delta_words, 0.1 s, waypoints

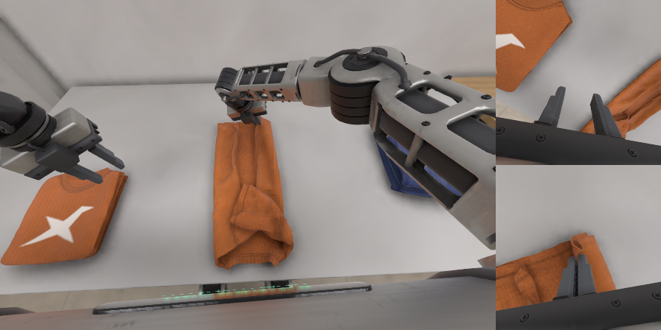R 32 432 489, 36 86 35, 93 -35 -11, 2. L -288 311 206, 17 98 12, 79 -21 58, 39. Base. Head -4 55. Camera 1273, 0 82 57, 100 0 0

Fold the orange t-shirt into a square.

R down 1 tipaway 0 close 2 L right 1 away 1 B500500500 E500500
